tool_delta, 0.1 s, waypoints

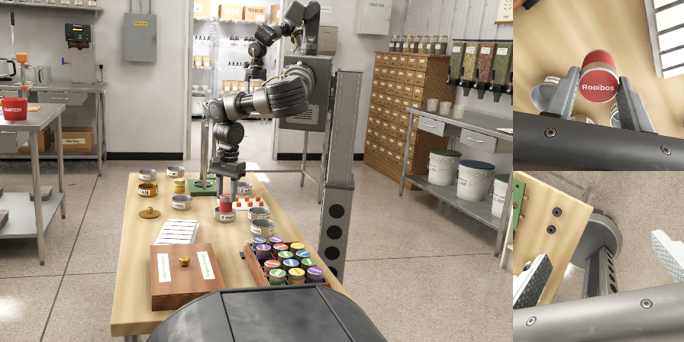R 7 242 2309, 0 100 0, 62 0 78, 110. L -69 478 1419, 0 100 0, -84 0 54, 40. Base. Camera 625, 2 26 96, 100 -6 0

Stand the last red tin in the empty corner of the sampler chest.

R500500500500500499500 L500466500500500499493 B500500501
